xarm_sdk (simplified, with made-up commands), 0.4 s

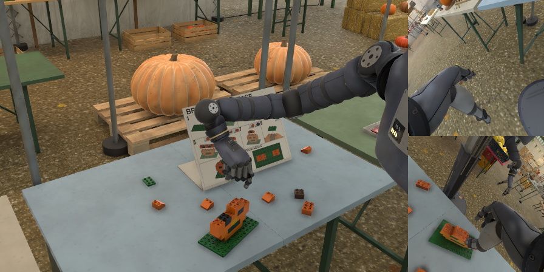R 420 -271 986, 0 1 -100, -69 72 1, 32, tips 15 14 125, 15 79 126, 6 44 74, -10 40 66, -22 39 60. L 186 249 865, -6 -2 -100, -100 -6 6, 96, tips 15 12 123, 21 -106 124, 4 -106 125, -13 -107 122, -28 -104 102. Base. Camera 638 711 1676, -10 -87 -48, -99 11 2
right.set_servo_cartesian([420.0, -270.8, 986.4, 179.5, 0.2, -136.0])
right.set_gripper_position(283)
right.move_thumb(14.9, 14.4, 124.7)
right.move_index(15.2, 78.9, 125.6)
right.move_middle(6.2, 43.8, 73.9)
right.move_ring(-9.9, 39.9, 65.9)
right.move_little(-21.6, 38.7, 59.6)
left.set_servo_cartesian([186.1, 249.0, 864.7, 176.4, -0.9, -86.3])
left.set_gripper_position(850)
left.move_thumb(15.1, 12.0, 123.1)
left.move_index(21.1, -105.7, 124.2)
left.move_middle(4.0, -106.2, 125.3)
left.move_ring(-12.5, -106.9, 121.5)
left.move_little(-28.1, -104.4, 102.2)
base.move(0.0, 0.0, 0.0)

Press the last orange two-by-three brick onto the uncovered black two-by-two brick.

right.set_servo_cartesian([401.3, -276.1, 966.6, 179.5, 0.3, -139.3])
right.move_thumb(15.1, 13.9, 124.7)
right.move_index(15.2, 79.6, 125.6)
right.move_middle(6.2, 43.6, 73.7)
right.move_ring(-10.0, 40.5, 65.6)
right.move_little(-21.4, 38.6, 59.7)
left.set_servo_cartesian([186.1, 249.0, 865.4, 176.5, -0.9, -86.2])
